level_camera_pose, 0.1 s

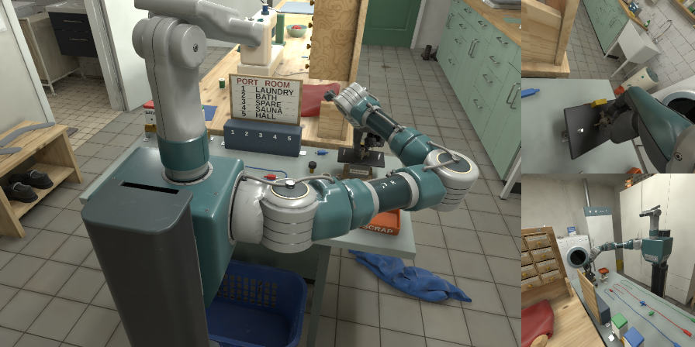R 313 575 929, -1 100 0, 84 1 55, 4, tips 15 31 125, 16 56 126, 6 44 73, -10 40 65, -21 39 59. Base. Camera 1558, 0 58 82, 100 0 0
R578644482499600500584501555004t500500500i500500500m500500500r500500500l500500500 B500500500

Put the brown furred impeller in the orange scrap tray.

R578643482499600500584501555000t502519494i503484493m500500497r500500497l501501498
